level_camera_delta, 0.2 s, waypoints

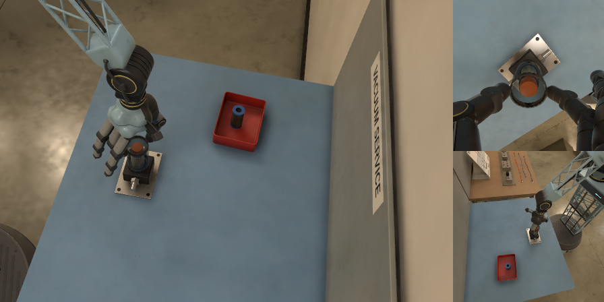R -118 1105 722, 0 100 0, -79 0 -61, 54, tips 0 -40 176, 30 99 175, 0 37 178, -30 95 175. Camera 2078, 8 84 54, 99 -10 0

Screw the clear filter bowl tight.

R500499500500501500501t500498499i500500500m500501500r500501500
